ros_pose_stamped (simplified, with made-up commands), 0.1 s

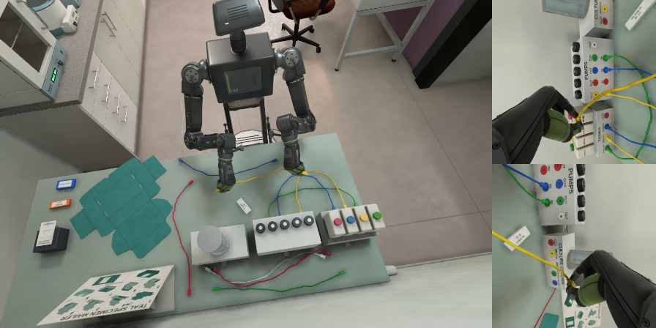R 531 -180 200, 30 -62 -72, 90 43 0, 1, tips 14 36 124, 16 59 125, 7 45 63, -10 43 56, -22 42 51. L 534 179 255, 40 58 -71, -82 58 2, 1, tips 16 -35 125, 16 -57 126, 6 -45 63, -10 -43 56, -22 -42 51. Base. Camera 887 -41 1175, -42 -1 -91, 14 99 -7
right_pose: {position: {x: 0.5314, y: -0.1795, z: 0.1996}, orientation: {x: 0.495, y: 0.786, z: -0.198, w: 0.314}}
right_gripper: {position: 0.0011}
right_thumb: {thumb_x: 0.0143, thumb_y: 0.0362, thumb_z: 0.1236}
right_index: {index_x: 0.0157, index_y: 0.0594, index_z: 0.1247}
right_middle: {middle_x: 0.0069, middle_y: 0.0452, middle_z: 0.0625}
right_ring: {ring_x: -0.0101, ring_y: 0.0432, ring_z: 0.0561}
right_little: {little_x: -0.0220, little_y: 0.0419, little_z: 0.0509}
left_pose: {position: {x: 0.5335, y: 0.1794, z: 0.2545}, orientation: {x: -0.423, y: 0.822, z: 0.182, w: 0.336}}
left_gripper: {position: 0.0013}
left_thumb: {thumb_x: 0.0164, thumb_y: -0.0348, thumb_z: 0.1245}
left_index: {index_x: 0.0158, index_y: -0.0573, index_z: 0.1261}
left_middle: {middle_x: 0.0063, middle_y: -0.0448, middle_z: 0.0627}
left_ring: {ring_x: -0.0103, ring_y: -0.0431, ring_z: 0.0559}
left_little: {little_x: -0.0221, little_y: -0.0418, little_z: 0.0507}
base: {forward: 0.0000, left: 0.0000, turn_left: 0.000}

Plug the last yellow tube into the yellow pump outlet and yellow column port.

right_pose: {position: {x: 0.5288, y: -0.1793, z: 0.2010}, orientation: {x: 0.495, y: 0.786, z: -0.198, w: 0.315}}
right_gripper: {position: 0.0001}
right_thumb: {thumb_x: 0.0156, thumb_y: 0.0462, thumb_z: 0.1206}
right_index: {index_x: 0.0170, index_y: 0.0495, index_z: 0.1215}
right_middle: {middle_x: 0.0068, middle_y: 0.0453, middle_z: 0.0625}
right_ring: {ring_x: -0.0102, ring_y: 0.0427, ring_z: 0.0562}
right_little: {little_x: -0.0216, little_y: 0.0419, little_z: 0.0509}
left_pose: {position: {x: 0.5309, y: 0.1797, z: 0.2559}, orientation: {x: -0.423, y: 0.821, z: 0.181, w: 0.337}}
left_gripper: {position: 0.0000}
left_thumb: {thumb_x: 0.0185, thumb_y: -0.0491, thumb_z: 0.1196}
left_index: {index_x: 0.0181, index_y: -0.0426, index_z: 0.1205}
left_middle: {middle_x: 0.0063, middle_y: -0.0448, middle_z: 0.0626}
left_ring: {ring_x: -0.0104, ring_y: -0.0434, ring_z: 0.0558}
left_little: {little_x: -0.0217, little_y: -0.0418, little_z: 0.0507}
base: {forward: 0.0008, left: -0.0001, turn_left: 0.000}
